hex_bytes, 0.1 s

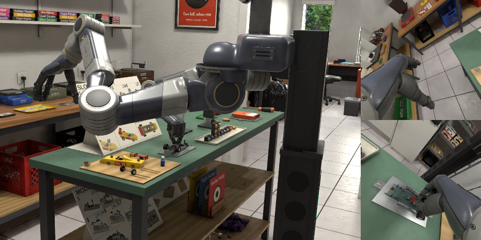R 0 454 1665, 3 100 -2, 87 -4 -49, 0, tips 15 39 123, 17 52 124, 7 44 69, -10 41 61, -21 40 55. L -353 223 1260, 0 100 0, 94 0 -34, 96, tips 15 12 123, 21 -106 124, 4 -106 125, -13 -107 122, -28 -104 102. Base. Camera 499, 1 21 98, 100 -4 0

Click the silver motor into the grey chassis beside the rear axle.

8047FD80C800800800DB97FE7DE7FD7FF8267FC800800800800800800800800800800800800800800800000800800800800800800800800800800800800800800800800800800
